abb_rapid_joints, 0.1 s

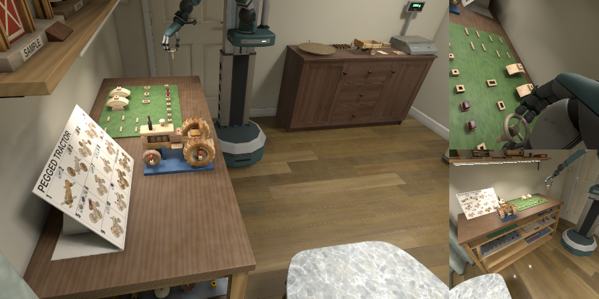R joints 60 29 98 13 0, 385 -530 1084, 1 -3 -100, 50 -86 3, 39, tips 15 20 124, 24 74 126, 7 73 125. Torso joints 716. Base. Camera 1989 -620 1560, -78 21 -59, 23 97 4
MoveAbsJ [59.9,29.4,98.5,13.3,-0.3], vmax, fine, tool0;
g_MoveTo 38.5;
Set_thumb [15.3,19.9,124.1];
Set_index [23.6,73.6,125.6];
Set_middle [6.5,73.3,124.9];
Set_torso [716.2];
Set_base [0.0,0.0,0.0];

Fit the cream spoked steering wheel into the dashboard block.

MoveAbsJ [59.7,29.6,98.2,13.4,-0.2], vmax, fine, tool0;
g_MoveTo 23.7;
Set_thumb [15.8,24.3,123.5];
Set_index [23.1,70.5,125.2];
Set_middle [6.6,71.4,124.4];
Set_base [3.4,0.0,0.0];
